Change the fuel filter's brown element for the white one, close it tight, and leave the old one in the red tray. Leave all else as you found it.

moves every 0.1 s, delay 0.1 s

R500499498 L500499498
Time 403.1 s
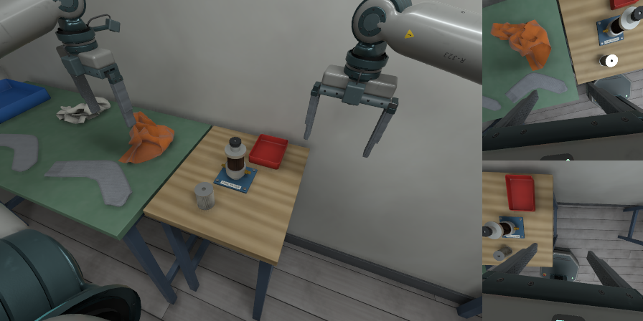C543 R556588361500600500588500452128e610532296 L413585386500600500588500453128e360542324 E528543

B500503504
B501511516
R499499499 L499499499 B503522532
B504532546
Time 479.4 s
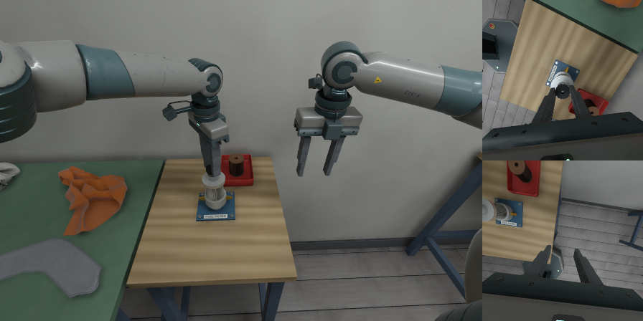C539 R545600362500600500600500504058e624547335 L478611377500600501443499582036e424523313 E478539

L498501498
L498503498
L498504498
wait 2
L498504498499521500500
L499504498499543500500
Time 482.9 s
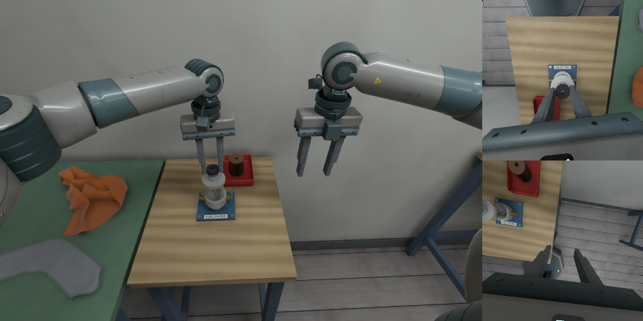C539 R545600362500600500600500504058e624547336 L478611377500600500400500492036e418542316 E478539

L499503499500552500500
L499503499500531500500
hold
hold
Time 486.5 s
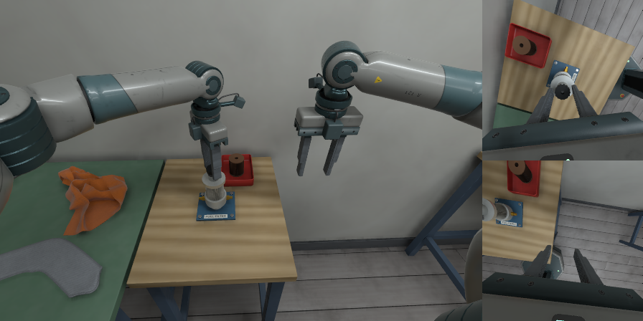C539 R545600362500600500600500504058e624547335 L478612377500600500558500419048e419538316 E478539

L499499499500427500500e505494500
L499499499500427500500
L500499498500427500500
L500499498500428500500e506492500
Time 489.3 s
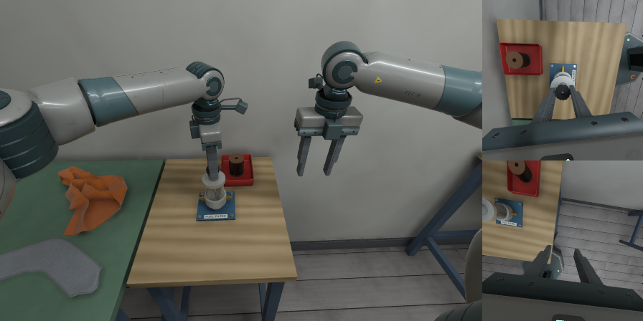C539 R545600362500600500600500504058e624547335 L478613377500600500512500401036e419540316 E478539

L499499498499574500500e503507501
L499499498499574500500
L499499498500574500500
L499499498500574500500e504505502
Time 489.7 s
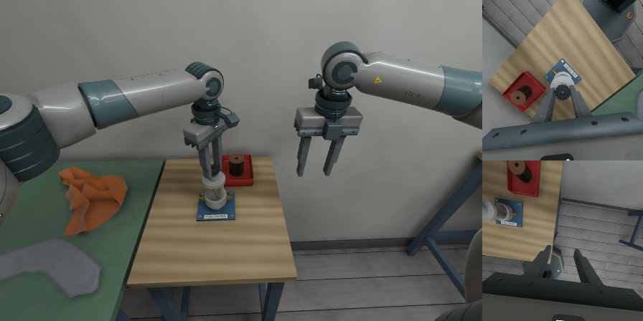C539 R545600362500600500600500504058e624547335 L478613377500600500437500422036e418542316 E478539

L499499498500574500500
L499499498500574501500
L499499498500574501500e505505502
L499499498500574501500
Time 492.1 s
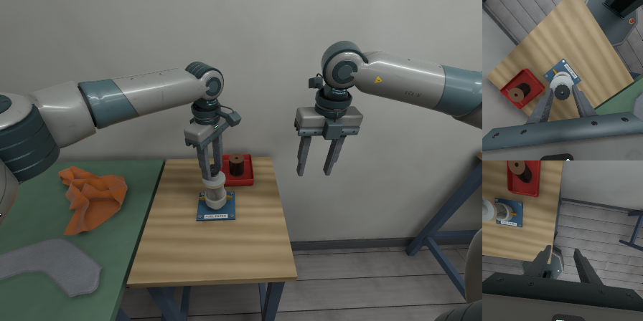C539 R545600362500600500600500504058e624546335 L478613377500600500460500408048e418541316 E478539

L499499499500426500500
L500499498500426500500e503494499
L500499498500426500500
L500498498500427500500
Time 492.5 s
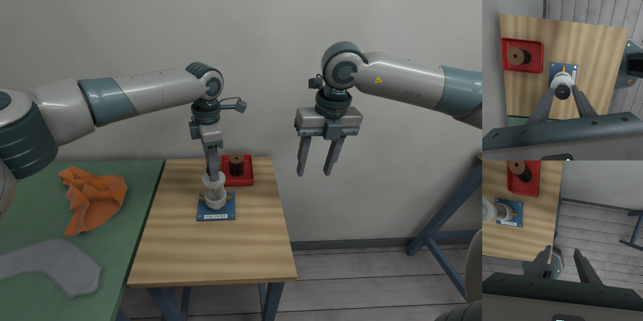C539 R545600362500600500600500504058e624547335 L478613377500600500538500407048e419540316 E478539

L500499498500427500500e505494500
L499498499500426500500
L499499499500426500500
L499499498500426500500e505493500
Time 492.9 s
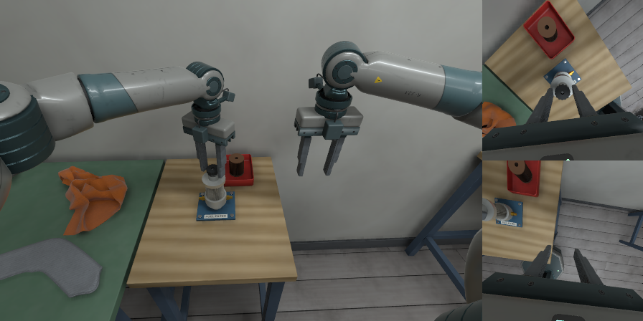C539 R545600362500600500600500504058e624546335 L478613377500600500592500461048e419537316 E478539

L499499498500426500500
L499499498500426500500
L500498498500426500500e506493500
L499499499500426500500
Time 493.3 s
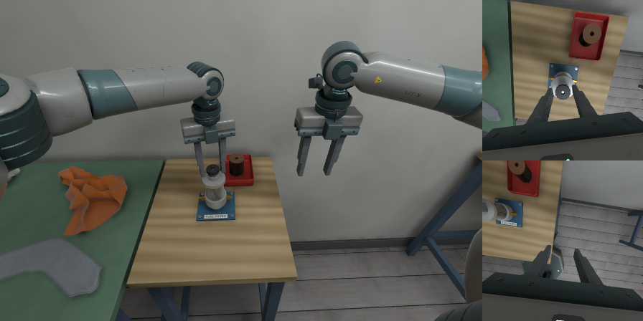C539 R545600362500600500600500504058e624546335 L478613377500600500592500539048e420535315 E478539

L499499499501427500500e507490500
L500499499501430500500
L499498498500448500500
L500499498500473500477
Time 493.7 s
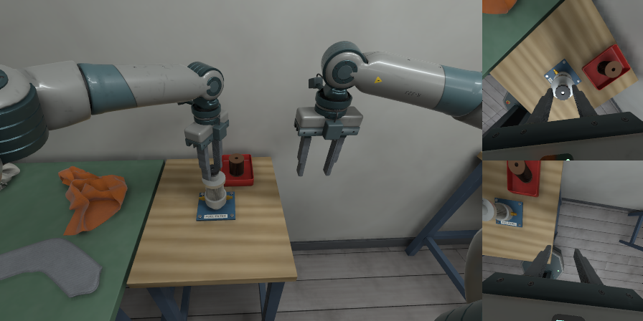C539 R545600362500600500600500504058e624546335 L478613377500600500533500594048e421531315 E478539

L499499498500509500500
L500499498500539500500e502507502
L500499498500560500500
L500499498500569500500
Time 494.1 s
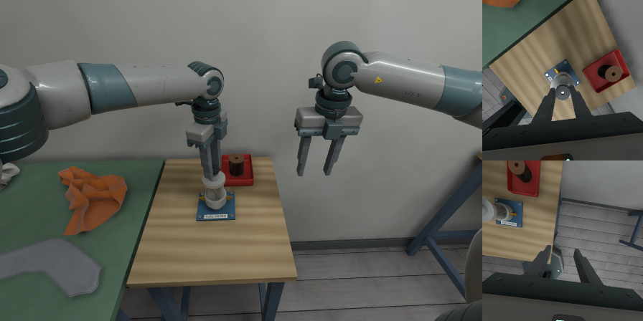C539 R545600362500600500600500504058e624546335 L478613377500600500554500584036e421532315 E478539

L500499498500572500500e499513502
L499499498500573500500
L499499498500574500500e500510502
L499499498500574500500
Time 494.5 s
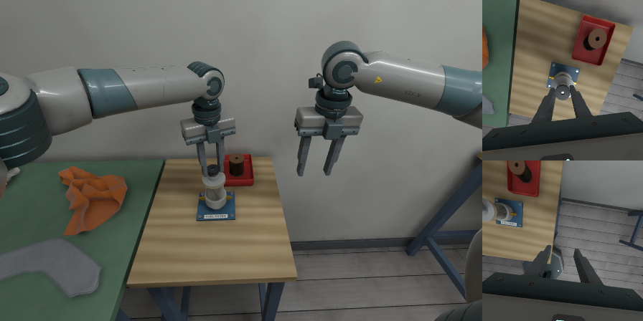C539 R545600362500600500600500504058e624546335 L478613377500600500595500532036e420534315 E478539

L499499497500574500500
L499499497499574500500e502510502
L499499497499574500500
L499499497499574500500
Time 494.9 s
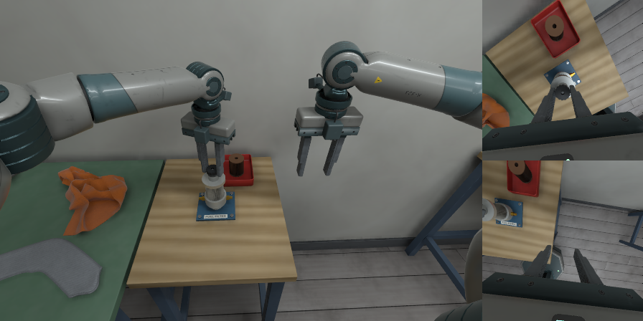C539 R545600362500600500600500504058e624546335 L478613377500600500584500446036e419538315 E478539

L499499498500574500500e502509502
L499499498499574500500
L499499498500574500500
L498499498500574500500e503506502
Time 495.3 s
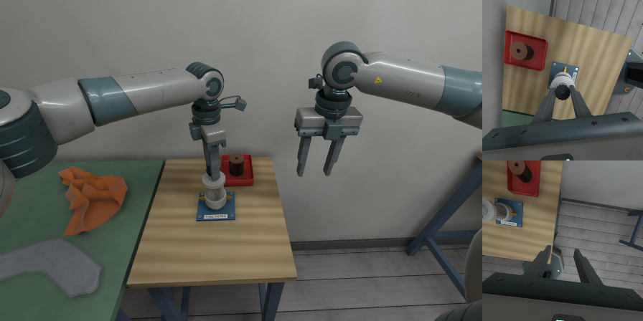C539 R545600362500600500600500504058e624547335 L478613377500600500530500405036e419540316 E478539

L498499498500574500500
L498499498500574500500
L498499498500574501500e504506502
L498499498500574501500
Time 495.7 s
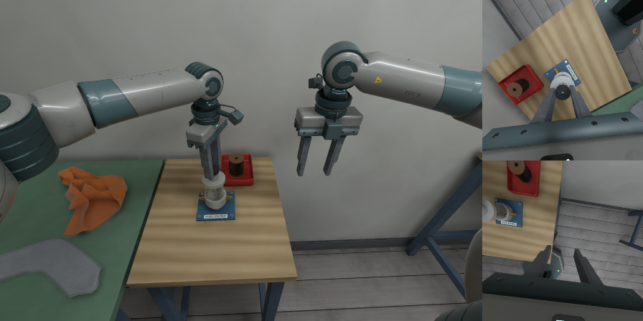C539 R545600362500600500600500504058e624546335 L478613377500600500453500412036e418541316 E478539

L499499498500574501500
L499499498500574501500e505506502
L499499498500574501500
L499499499500574501500e503504500
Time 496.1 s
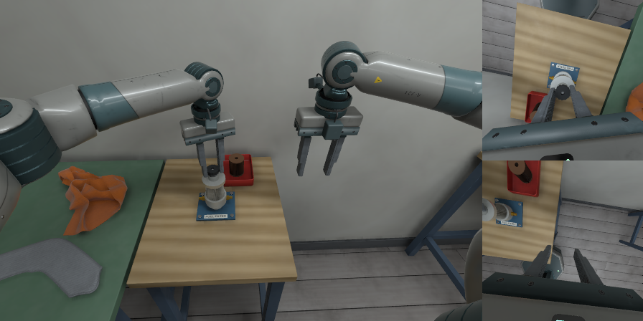C539 R545600362500600500600500504058e624546335 L478613377500600500402500481036e418543316 E478539

L499499499500574501500
L499500499500570501500
L499499499500552501500
hold
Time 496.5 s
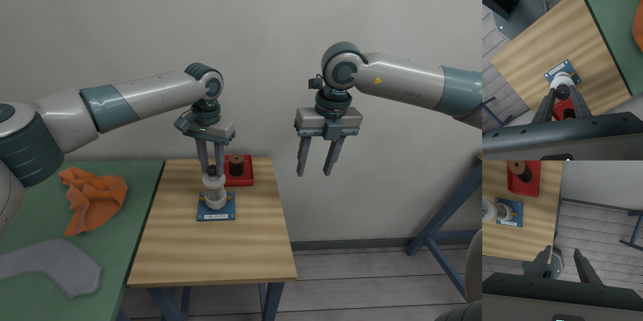C539 R545600362500600500600500504058e624547335 L478613377500600500411500546036e418545316 E478539

hold
hold
hold
hold
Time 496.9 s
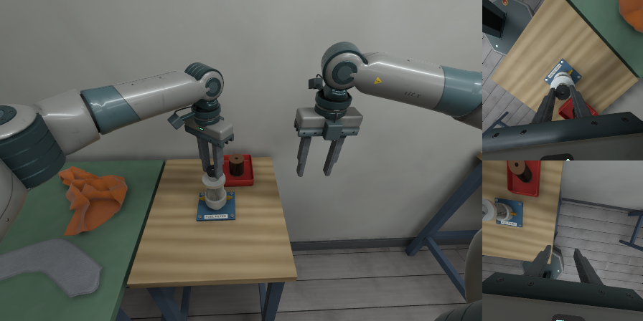C539 R545600362500600500600500504058e624547335 L478613377500600500421500561036e418546316 E478539

L499499499500478500512e503496500
L499499499500456500500
L499499498500438500500
L500499498500431501500e504498500
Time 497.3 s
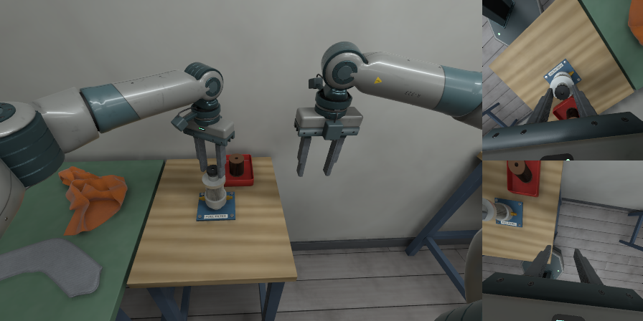C539 R545600362500600500600500504058e624547335 L478613377500600500408500539048e418545316 E478539

L500499498500428501500
L500499498500427501500e503495499
L499499498501426500500
L499499499501426500500
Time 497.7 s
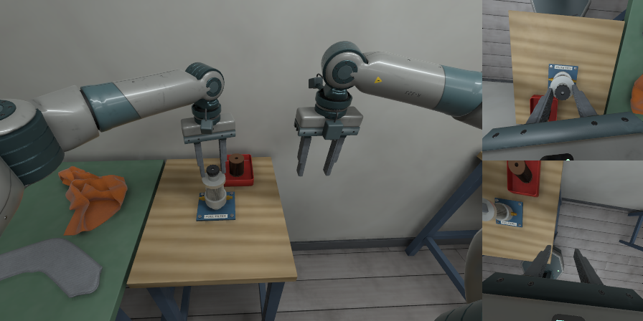C539 R545600362500600500600500504058e624547335 L478613377500600499407500464048e419544316 E478539

L499499499500426500500e502496499
L499499498500426500500
L500499498500426500500
L500499498500426500500e504494500
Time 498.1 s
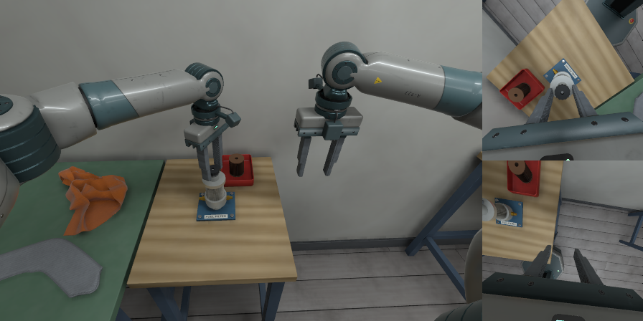C539 R545600362500600500600500504058e624547335 L478613377500600500460500408048e418542316 E478539

L500499499500426500500
L499498499500426500500
L499498498500426500500
L499499498500426500500e504494500
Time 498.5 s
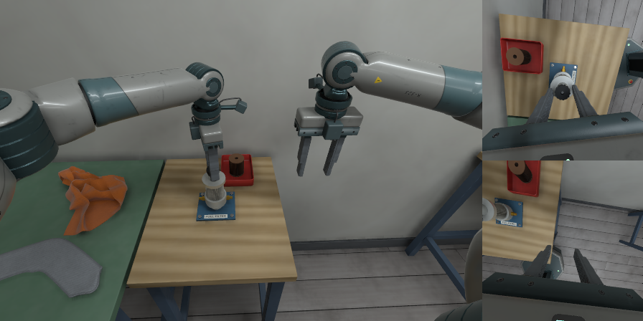C539 R545600362500600500600500504058e624547335 L478613377500600500537500407048e419540316 E478539

L499499498500426500500
L500499499500426500500
L500499499500426500500
L499499499500426500500e505494500
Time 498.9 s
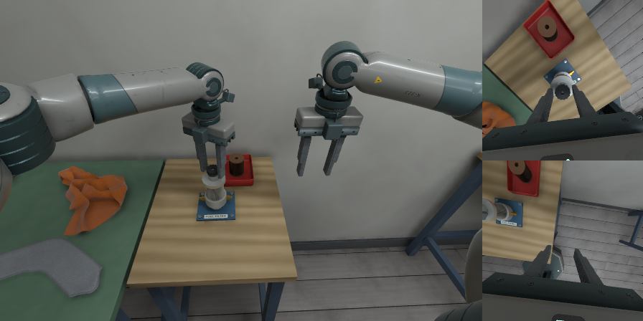C539 R545600362500600500600500504058e624546335 L478613377500600500592500462048e419538316 E478539

L499499498500427500500
L499498498500427500500
L500499498500426500500e506493500
L500498498500426500500
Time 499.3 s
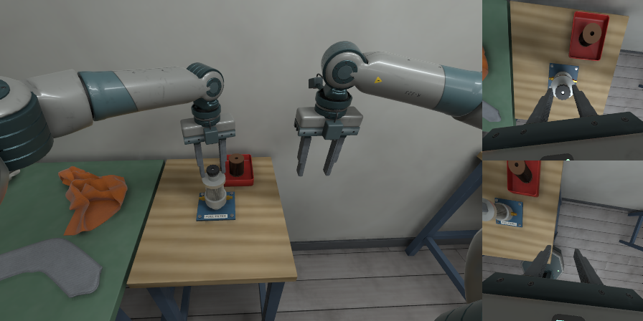C539 R545600362500600500600500504058e624547335 L478613377500600500588500547048e420535315 E478539

L499499499500426500500
L500499499501430500500e505492499
L499499499501448500500
L499499498500473500477
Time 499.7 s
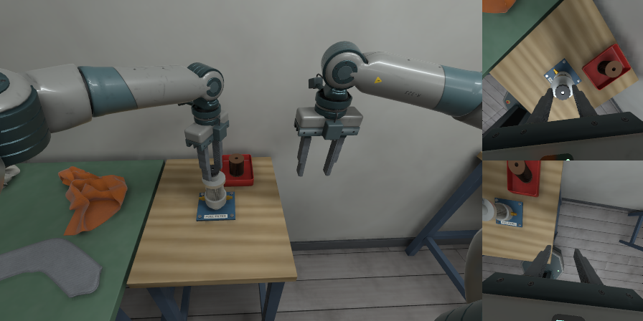C539 R545600362500600500600500504058e624547335 L478613377500600500539500592048e421533315 E478539

L500499498500509500500
L499499498500539500500e501508502
L499499498500560500500
L499499498500569500500e500510502
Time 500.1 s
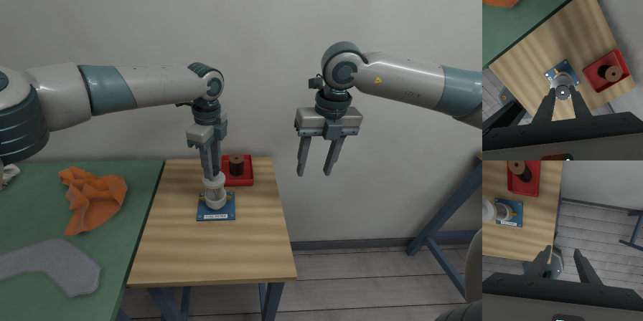C539 R545600362500600500600500504058e624547335 L478613377500600500546500589036e421532315 E478539

L499499498500572500500
L499499498500573500500
L499499498500574500500e500512502
L499499498500574500500
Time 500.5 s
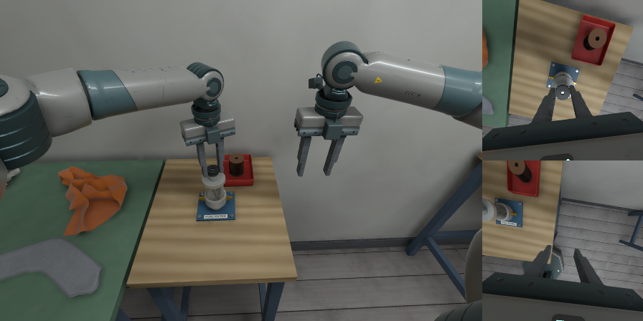C539 R545600362500600500600500504058e624546335 L478613377500600500595500532036e420535315 E478539

L499499498500574500500e502508502
L499499498500574500500
L499499498500574500500
L499499498500574500500e503511503
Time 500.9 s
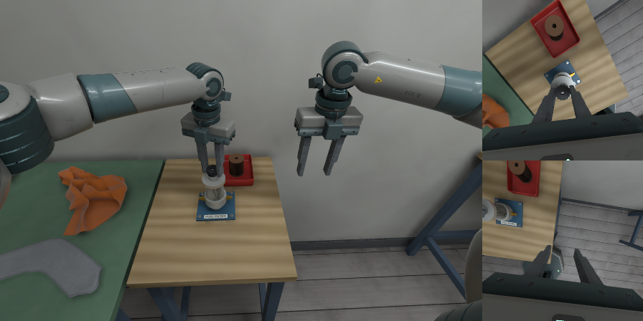C539 R545600362500600500600500504058e624546335 L478613377500600500589500455036e419537315 E478539

L499499498500574500500
L499499498500574500500e503507502
L499499498500574500500
L499499498500574500500
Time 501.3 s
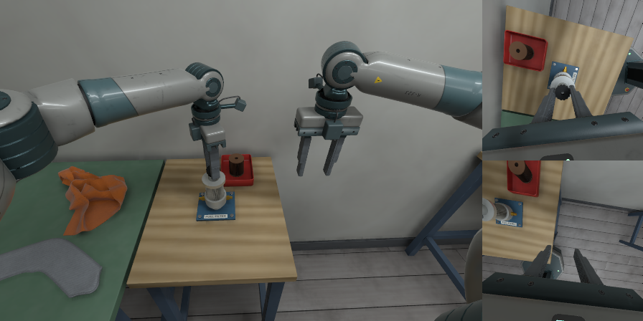C539 R545600362500600500600500504058e624547335 L478613377500600500530500405036e418540316 E478539

L499499498500574500500e502508501
L499499498500574500500
L499499498500574500500e503506501
L499499498500574500500
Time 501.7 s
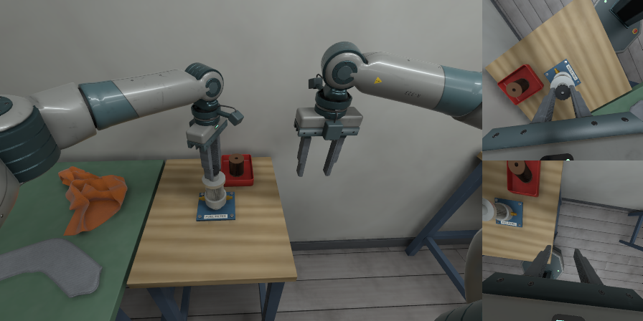C539 R545600362500600500600500504058e624547335 L478613377500600500453500412036e418542316 E478539

L499499498500574500500e503505501
L499499498500574500500
L499499498500574500500
L499499498500574500500e502504500
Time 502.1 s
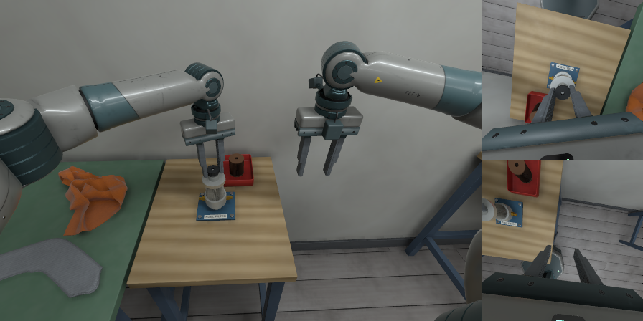C539 R545600362500600500600500504058e624547335 L478614377500600500404500471036e418543316 E478539

L499499498500574500500
L499499498500570500500
L499499498500552500500
hold
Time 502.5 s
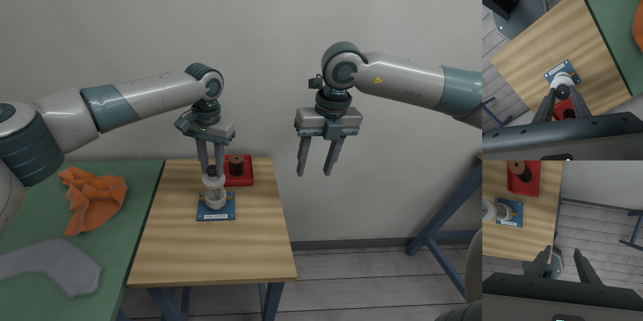C539 R545600362500600500600500504058e624547335 L478614377500600500411500546036e418545316 E478539

hold
hold
hold
hold
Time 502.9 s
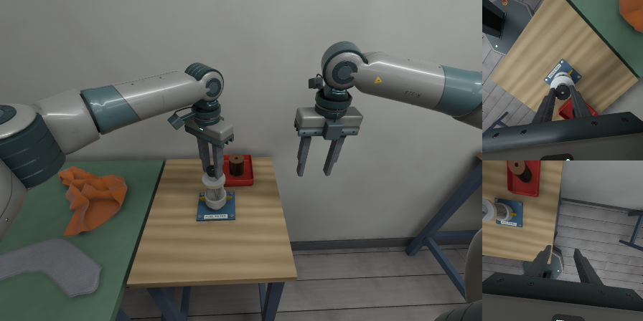C539 R545600362500600500600500504058e624547335 L478614377500600500421500561036e418545316 E478539

L499499498500478500512e504498501
L499499498500455500500
L499499499500436500500
L500499499501428500500e504496501
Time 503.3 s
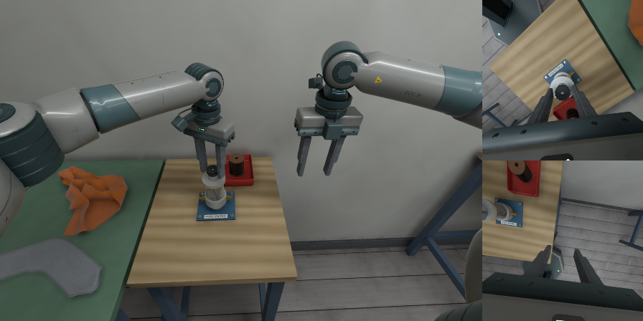C539 R545600362500600500600500504058e624546335 L478613377500600500408500539048e418545316 E478539

L500499499501426500500
L500499498500425500500
L500499498500424500500e505495501
L499499499500424500500
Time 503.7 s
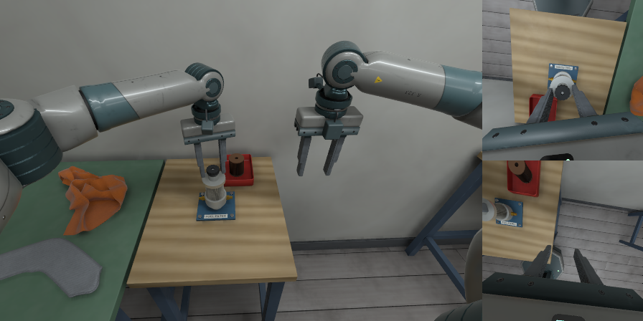C539 R545600362500600500600500504058e624546335 L478613377500600500408500462048e418543316 E478539

L499499499500424500500
L500499498500424500500
L499499498500424500500e503495500
L499499498500424500500
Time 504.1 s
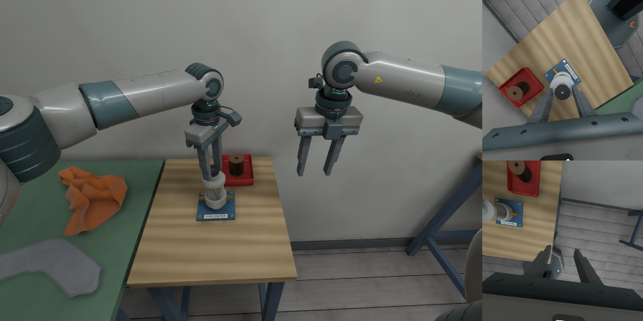C539 R545600362500600500600500504058e624546335 L478614377500600500465500406048e418542316 E478539

L499498499500424500500
L500498499500424500500
L500498499500424500500e506495501
L500499498500424500500
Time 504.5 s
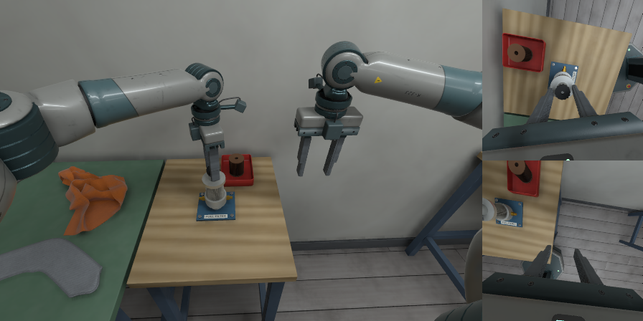C539 R545600362500600500600500504058e624547335 L478614377500600500544500410048e418540316 E478539

L499499498500424500500
L499499498500424500500e505492500
L499499498500424500500
L499499499500424500500
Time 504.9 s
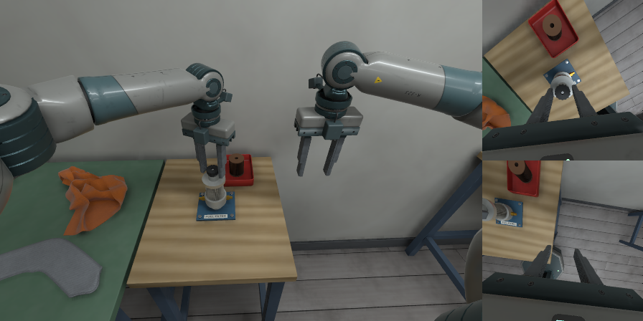C539 R545600362500600500600500504058e624547335 L478614377500600500598500480048e419537315 E478539

L500499499500424500500
L499499499500424500500e506493500
L499499499500424500500
L499498498500424500500
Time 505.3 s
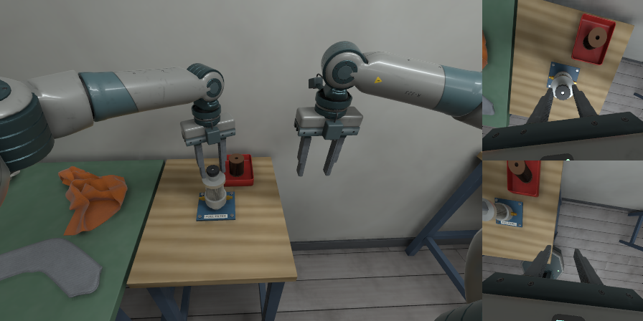C539 R545600362500600500600500504058e624547335 L478614377500600500587500549048e420536315 E478539

L500498498501424500500e506491500
L500499498501428500500
L500499498500447500500
L500499498500472500477
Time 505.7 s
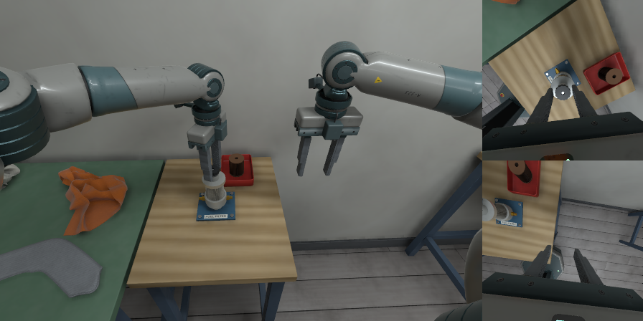C539 R545600362500600500600500504058e624547335 L478614377500600500526500597048e421532315 E478539

L499499499500509500500
L499499499500539500500e502505501
L499499498500560500500
L499499498500570500500
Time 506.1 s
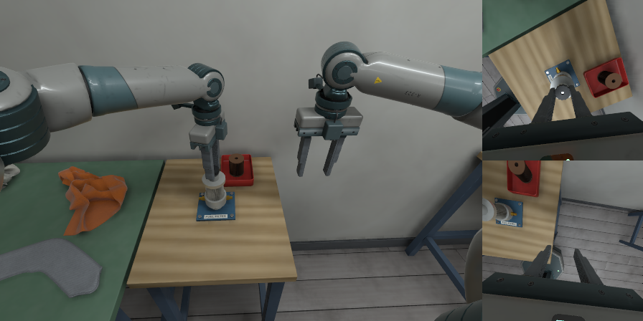C539 R545600362500600500600500504058e624547335 L478614377500600500533500594036e421532315 E478539

L499499498500573500500
L499499498500574500500e499513502
L499499498500574500500
L499499498500575500500e501509502
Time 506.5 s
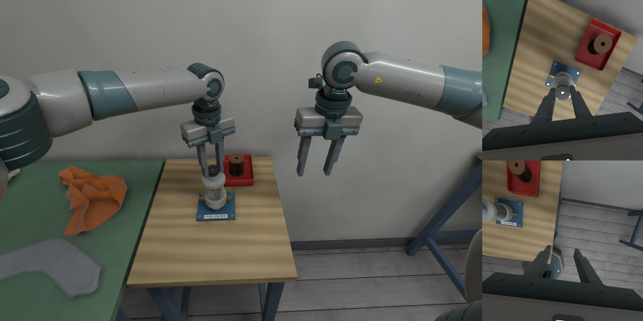C539 R545600362500600500600500504058e624546335 L478614377500600500590500544036e420535315 E478539

L499499498500575500500
L499499498499575500500
L499499498499574500500e502509501
L499499498500574500500
